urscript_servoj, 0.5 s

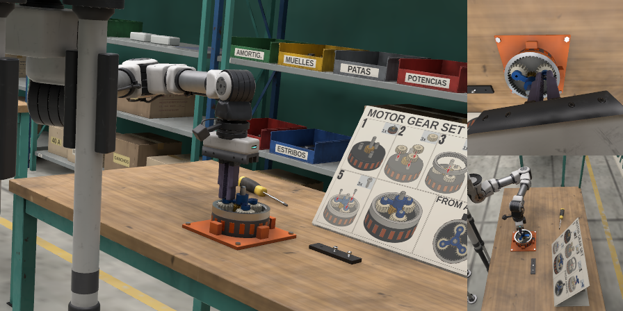R joints -10 92 82 134 83 94 67, 428 -290 81, 0 -1 -100, 19 98 -1, 8. Torso joints 636. Base. Camera -1023 -893 464, 91 37 -19, 39 -92 9
servoj([-0.1740, 1.6118, 1.4361, 2.3354, 1.4537, 1.6345, 1.1668])
rq_move(236)
set_torso([0.636])
set_base([0.000, 0.000, 0.0000])

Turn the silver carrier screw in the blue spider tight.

servoj([-0.1668, 1.5754, 1.4131, 2.3333, 1.4639, 1.6761, 2.0356])
rq_move(200)
set_torso([0.633])
set_base([0.000, 0.000, -0.0001])
